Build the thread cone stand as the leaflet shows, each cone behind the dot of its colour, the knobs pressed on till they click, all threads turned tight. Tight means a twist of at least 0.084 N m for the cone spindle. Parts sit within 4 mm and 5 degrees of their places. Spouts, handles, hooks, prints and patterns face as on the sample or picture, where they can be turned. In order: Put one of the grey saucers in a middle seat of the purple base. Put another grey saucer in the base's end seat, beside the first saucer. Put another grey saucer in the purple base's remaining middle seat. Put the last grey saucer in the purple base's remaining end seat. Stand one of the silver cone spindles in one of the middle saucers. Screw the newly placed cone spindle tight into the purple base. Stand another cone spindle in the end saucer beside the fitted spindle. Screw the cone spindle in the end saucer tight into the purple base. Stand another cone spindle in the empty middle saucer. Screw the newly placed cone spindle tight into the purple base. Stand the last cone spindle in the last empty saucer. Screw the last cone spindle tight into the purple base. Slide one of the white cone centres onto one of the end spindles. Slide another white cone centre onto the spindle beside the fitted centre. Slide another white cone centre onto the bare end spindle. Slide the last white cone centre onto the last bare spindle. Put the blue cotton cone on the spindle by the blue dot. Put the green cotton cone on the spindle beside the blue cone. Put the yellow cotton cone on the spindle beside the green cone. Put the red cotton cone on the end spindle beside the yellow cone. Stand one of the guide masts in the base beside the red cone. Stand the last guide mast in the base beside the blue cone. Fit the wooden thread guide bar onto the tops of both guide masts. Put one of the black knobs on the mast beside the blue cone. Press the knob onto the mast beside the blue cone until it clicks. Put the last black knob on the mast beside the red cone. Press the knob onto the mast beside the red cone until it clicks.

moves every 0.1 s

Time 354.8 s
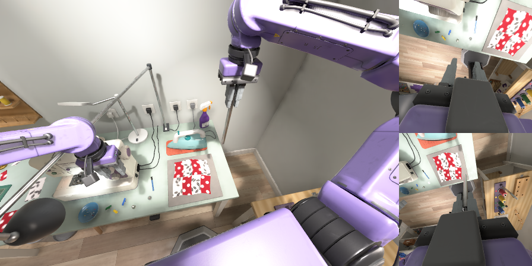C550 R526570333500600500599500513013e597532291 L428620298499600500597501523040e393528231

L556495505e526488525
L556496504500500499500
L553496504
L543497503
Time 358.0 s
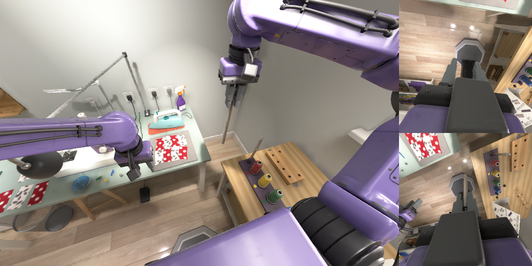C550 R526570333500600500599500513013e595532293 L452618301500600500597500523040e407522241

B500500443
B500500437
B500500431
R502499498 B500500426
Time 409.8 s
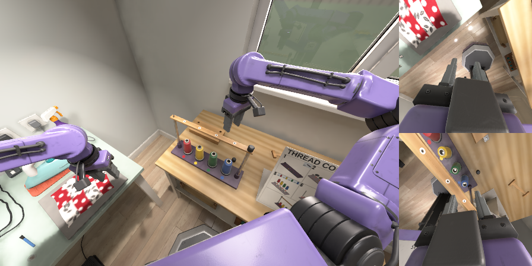C550 R534600338499600500579501562044e607551296 L418626297500600500597500523040e388532229

R543537516500481499500
R532552511500486499500
R521560507500491499500
R512565504500495499500
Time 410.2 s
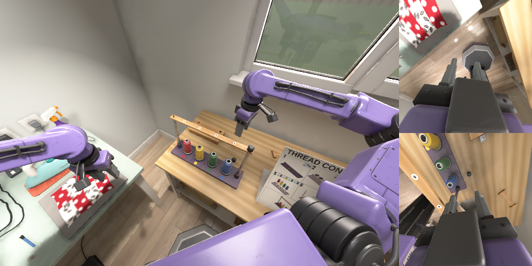C550 R546613342500600500567501574044e614562293 L418626297500600500597500523040e388532229

R507566502500497500500
R505567502501497500500
R505567501e500519505
R505567501501498500500e498517507
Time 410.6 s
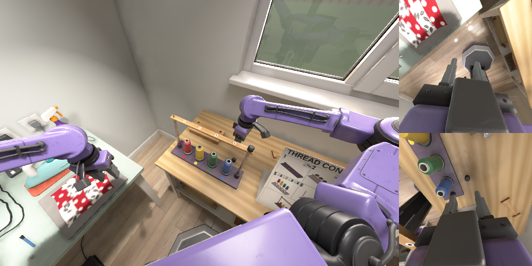C550 R549638343500600500563500577044e615568295 L418626297500600500597500523040e388532229

R505567501e494514510
R504562502500498500500e492511512
R503556502
R502543501
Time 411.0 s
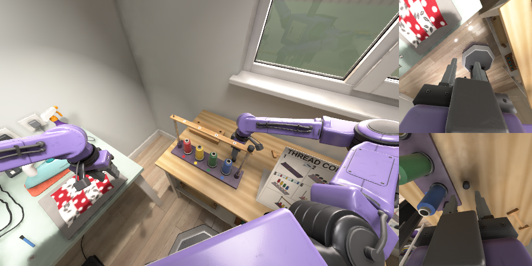C550 R550659344501600499562500579044e613572298 L418625297500600500597500523040e388532229

R501530500501499501500
R501516500
hold
hold
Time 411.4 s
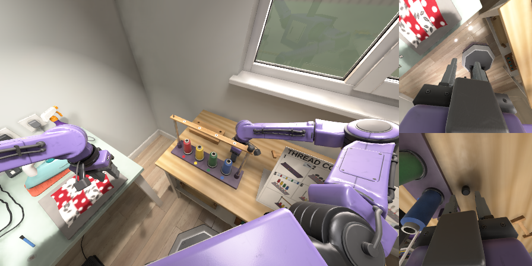C550 R551667344500600500561500579044e611573300 L418626297500600500597500523040e388532229

hold
hold
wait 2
R500505500
R500511501
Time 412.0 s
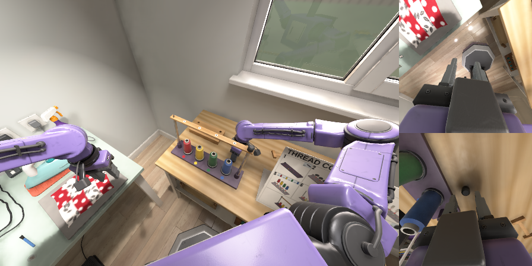C550 R551668344500600500561500579044e611574300 L418626297500600500597500523040e388532229

R500521500
R501527500
R501527500
R501521500
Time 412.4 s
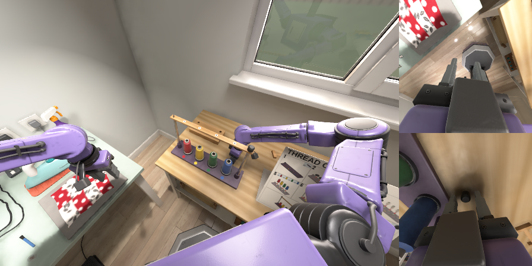C550 R551676344500600500561500579044e609575303 L418626297500600500597500523040e388532229

R500512500
hold
hold
hold
R500500500500500500460
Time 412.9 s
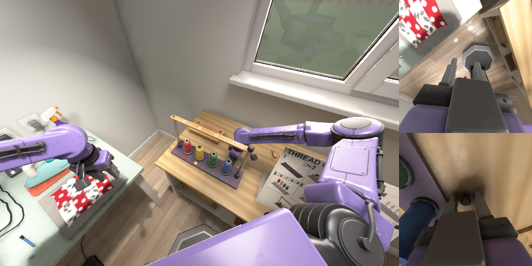C550 R551678344500600500561500579044e608576304 L418626297500600500597500523040e388532229

R500500500500500500460
R500500500500500500460
R500500500500500500490
R500500500500500500490
R500500500500500500490
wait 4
R500494500
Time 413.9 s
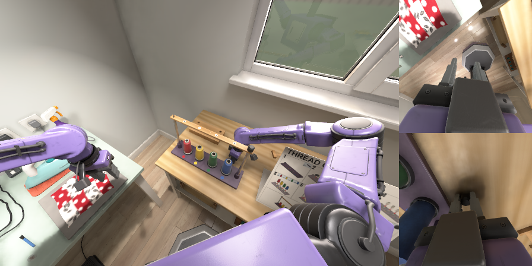C550 R551678344500600500561500579023e608576304 L418626297500600500597500523040e388532229

R500486500
R498471501500501500500e509495491
R496457501500502500500e511492488
R494444502e511489487
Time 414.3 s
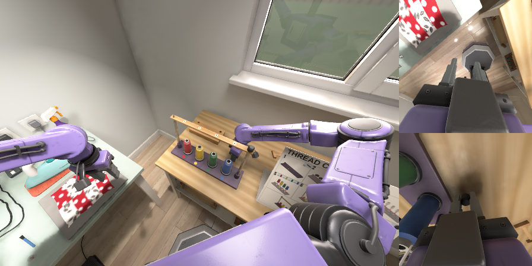C550 R550670344500600500562500579023e610574302 L418626297500600500597500523040e388532229

R492437502500503500500e509487488
R491433502499503500500e505484491
R490432502499503500500e502484494
R490431502499503499500e500482496
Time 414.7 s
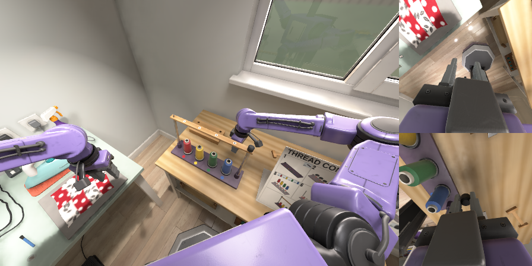C550 R548648345499600500564500577023e613569298 L418625297500600500597500523040e388532229

R490431502500503499500e497480498
R489431503500503500500e496480499
R488432503500504500500
R481434505499506500500
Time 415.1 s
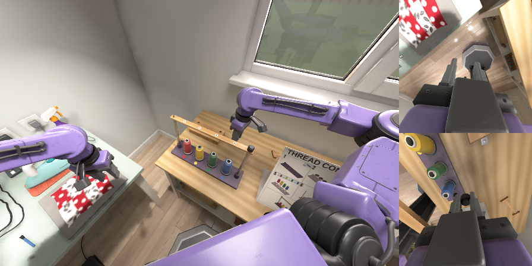C550 R544626346500600501567500574023e612563297 L418626297500600500597500523040e388532229

R473439507499509500500
R460450511500513500500
R449462514500517500500
R440476516500520500500e446467524
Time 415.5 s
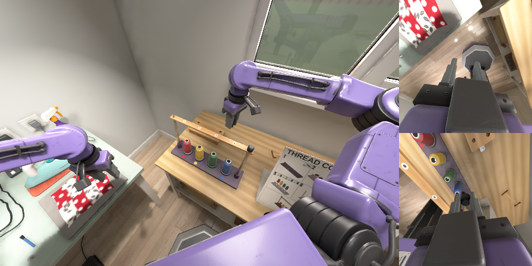C550 R533608349500600500577500564023e601550302 L418626297500600500597500523040e388532229

R436487518500521500500e441475525
R434496518501522500500e438482524
R433500519501522501500
R432501518501522501500
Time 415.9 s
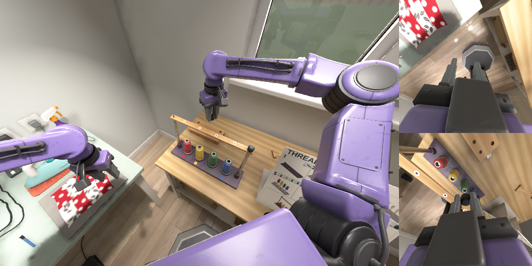C550 R511604355501600500590499543023e581542310 L418626297500600500597500523040e388532229

R432501518501522501500
R432500518501522501500e430502510
R434501519501522501500e430508507
R437501518501521501500e432514504
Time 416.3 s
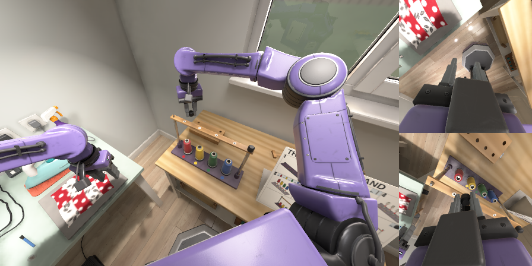C550 R491604360501600499598499522023e557542314 L418626297500600500597500523040e388532229

R443501516501519501500e436517501
R456501512501515501500
R470501508501510501500
R484501505501506500500
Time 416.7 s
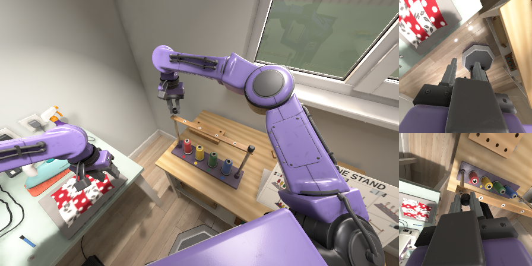C550 R472605365500600500600500500023e538547313 L418626297500600500597500523040e388532229

hold
R499500502500501500500
hold
hold
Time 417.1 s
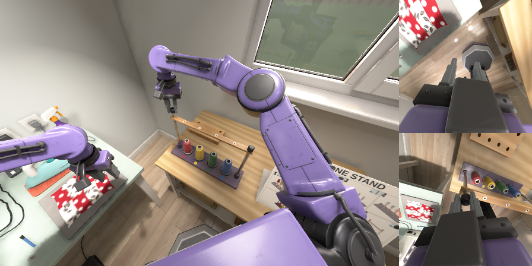C550 R470605366500600500600500498023e535548313 L418626297500600500597500523040e388532229

hold
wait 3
R501504499
R501508499
R500511499
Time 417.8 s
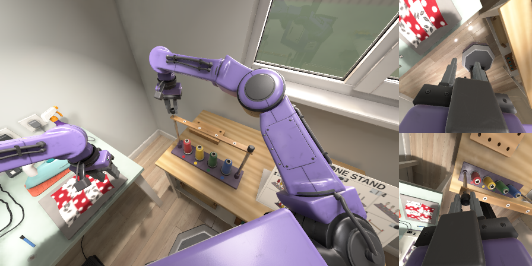C550 R471606366500600500600500498023e536548313 L418626297500600500597500523040e388532229

R500512500
R500512500
R500510500
hold
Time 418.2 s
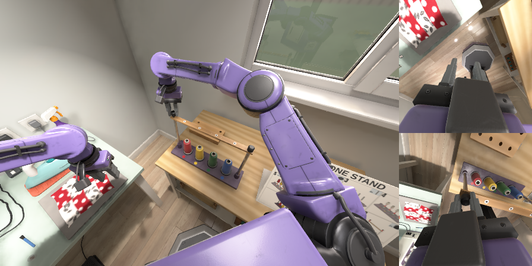C550 R471610366500600500600500498023e536549314 L418626297500600500597500523040e388532229

R500503500
hold
hold
hold
R500503500
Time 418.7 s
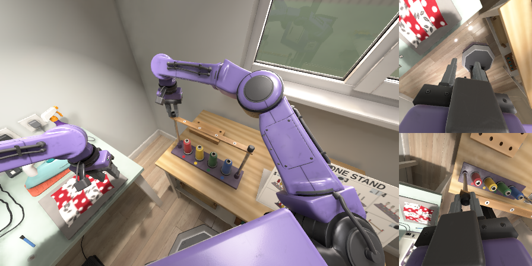C550 R471610366500600500600500498023e536549314 L418626297500600500597500523040e388532229

R500505500
R501509499
R501510500
R501512500
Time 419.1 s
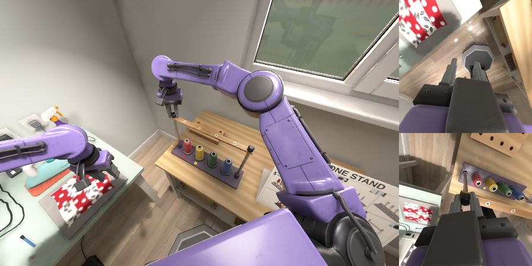C550 R471612366500600500600500498023e536550315 L418626297500600500597500523040e388532229

R500514500500500500500
R500514501
hold
hold
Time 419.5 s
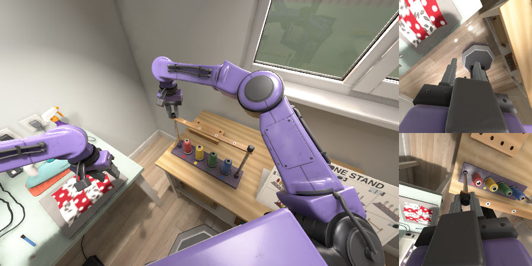C550 R470612367499600501600501498023e536550315 L418626298500600500597500523040e388532230

hold
R500509502
R500505502
R500501502
R500497502
R500496501
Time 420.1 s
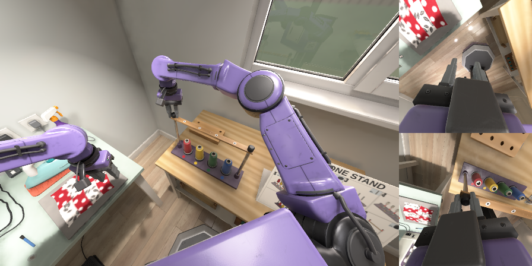C550 R471612366500600500600500498023e536549314 L418626297500600500597500523040e388532229

hold
hold
hold
hold
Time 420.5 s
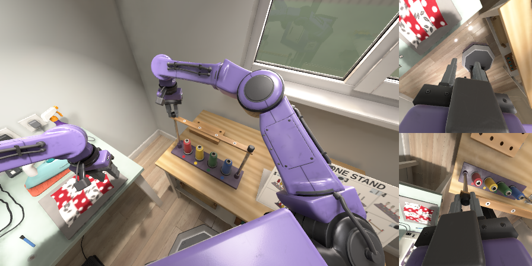C550 R471611366500600500600500498023e536549314 L418626297500600500597500523040e388532229

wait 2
R501502500
R501504500
hold
R500502500500500500517
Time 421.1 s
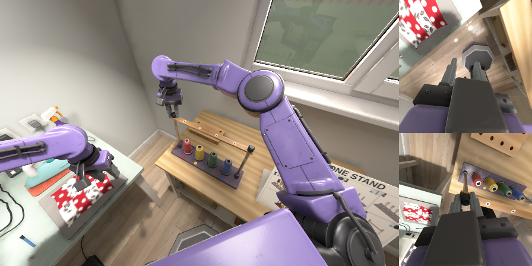C550 R471612366500600500600500498023e536549314 L418626297500600500597500523040e388532229

hold
hold
hold
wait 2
R500494500
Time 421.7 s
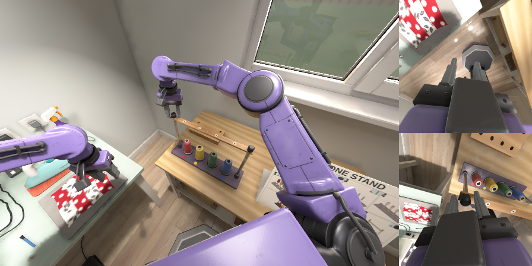C550 R471612366500600500600500498040e536549314 L418626297500600500597500523040e388532229

R501487500e501498499
R502473501e501494497
R506462502e502491496
R518456506
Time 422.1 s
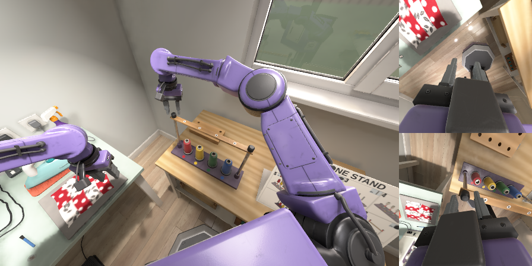C550 R471605366499600500600501498040e537547313 L418626297500600500597500523040e388532229

R533460510500500499500
R548472515
R557486518500500500530
R559496519e544496506
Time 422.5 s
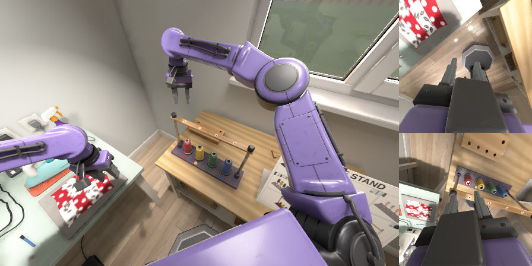C550 R482594370500600501600500498041e546542313 L418626297500600500597500523040e388532229

R554499517
R541500513
R528500509
R515500505
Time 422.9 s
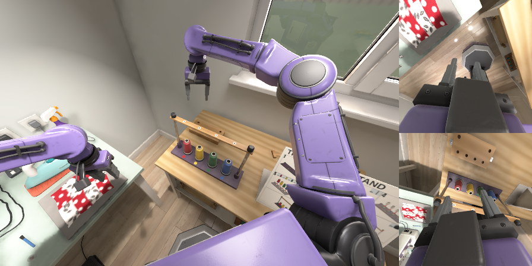C550 R500594376499600501600501498070e557542314 L418626297500600500597500523040e388532229

hold
hold
hold
hold
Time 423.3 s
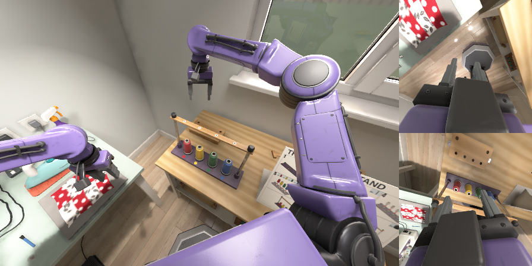C550 R502594376500600501600500498070e558542314 L418626297500600500597500523040e388532229

hold
hold
hold
hold
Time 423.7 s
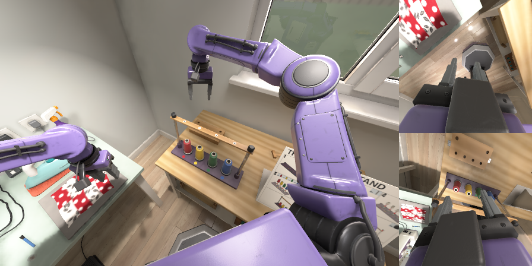C550 R502594376500600501600500498070e558542314 L418626297500600500597500523040e388532229

hold
hold
hold
hold
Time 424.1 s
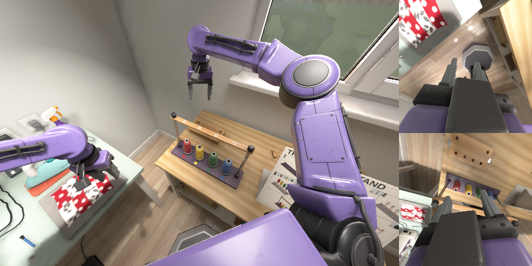C550 R502594376500600501600500498070e558542314 L418626297500600500597500523040e388532229

done
